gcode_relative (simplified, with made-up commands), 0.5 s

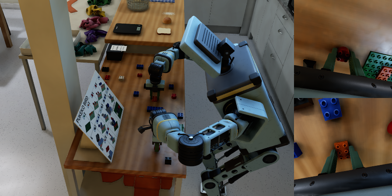R 480 -186 16, 0 -1 -100, -100 0 0, 31. L 442 223 17, 0 0 -100, 0 -100 0, 30. Base. Camera 422 1263 1164, 6 -78 -62, -100 -8 1

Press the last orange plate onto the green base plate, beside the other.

T1 G91 G1 X-23.5 Y46.6 Z30.8 A0.1 B0.0 C11.0 S0.0
T2 G91 G1 X-1.5 Y20.8 Z25.4 A0.0 B0.0 C0.0 S0.0
